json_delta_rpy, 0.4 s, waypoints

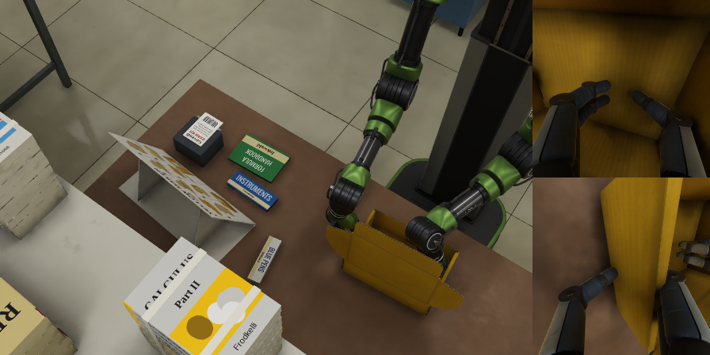R 545 -79 28, -5 52 -85, -9 85 53, 7, tips 0 -12 144, 12 12 144, -12 12 144. L 529 103 25, 3 -24 -97, -11 96 -24, 28, tips 0 23 145, 12 -22 146, -12 -23 146. Base. Camera 1324 247 1730, -40 -34 -85, -61 79 -3

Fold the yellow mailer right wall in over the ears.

{"right": {"position": {"x": 1.5, "y": -2.0, "z": 0.1}, "rotation": {"roll": -2.7, "pitch": -0.1, "yaw": 0.0}, "grip": 0.00, "thumb": {"thumb_x": 0.0, "thumb_y": 31.1, "thumb_z": -19.0}, "index": {"index_x": 0.0, "index_y": -16.8, "index_z": -7.4}, "middle": {"middle_x": 0.0, "middle_y": -16.9, "middle_z": -7.3}}, "left": {"position": {"x": -3.0, "y": 1.3, "z": -15.4}, "rotation": {"roll": -0.9, "pitch": 0.3, "yaw": -0.1}, "grip": 0.42, "thumb": {"thumb_x": 0.0, "thumb_y": 24.5, "thumb_z": 4.1}, "index": {"index_x": 0.0, "index_y": -0.7, "index_z": -0.1}, "middle": {"middle_x": 0.0, "middle_y": -0.2, "middle_z": -0.1}}, "base": {"forward": 0.1, "left": -0.2, "turn_left": 0.0}}
